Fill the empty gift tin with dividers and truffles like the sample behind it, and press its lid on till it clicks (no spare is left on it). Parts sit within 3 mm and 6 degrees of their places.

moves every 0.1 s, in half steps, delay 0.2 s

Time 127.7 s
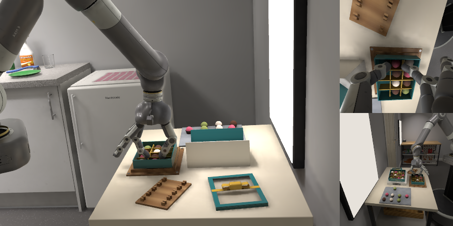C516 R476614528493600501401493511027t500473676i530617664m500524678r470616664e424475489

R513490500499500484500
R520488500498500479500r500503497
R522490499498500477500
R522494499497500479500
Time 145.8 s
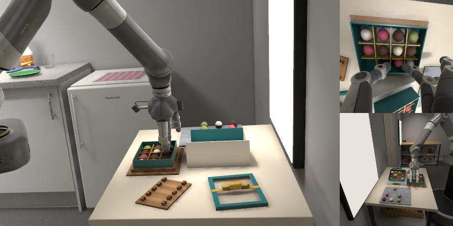C516 R487614546501600508511492599027t500474676i530614666m500525678r470614666e424476506

R498492490490500502500r500504497
R497492488488500503500i500502498
R497494483486500502500
R496496485488500501500i500501499
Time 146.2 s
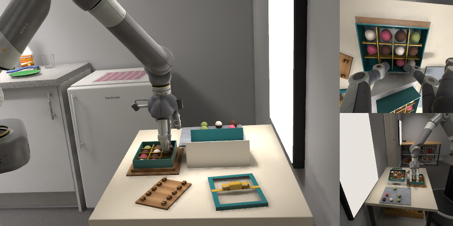C516 R487613545500600503511497599037t500469676i530623658m500530678r470624657e423476507

R496498489491500500500
hold
hold
hold
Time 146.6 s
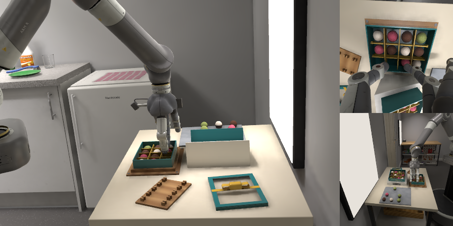C516 R486612542500600495511505599039t500468676i530624657m500530678r470624657e422476510

R500504500
R498508499
R498508499
R501506498
R504504495
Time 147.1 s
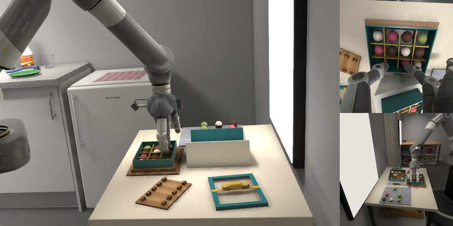C516 R486613541500600495511505599039t500468676i530624657m500530678r470624657e422476511

R506502492
hold
R501500498
R500492500
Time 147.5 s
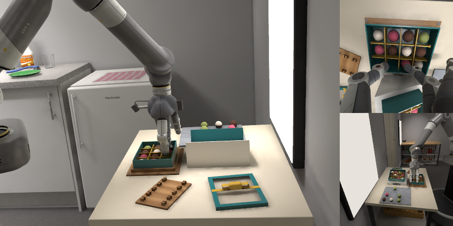C516 R486614541500600495511505599039t500468676i530624657m500530678r470624657e423476510

R500482500m500501500
R500470500500498500500
R501462503500494500500
R515450511500486500500
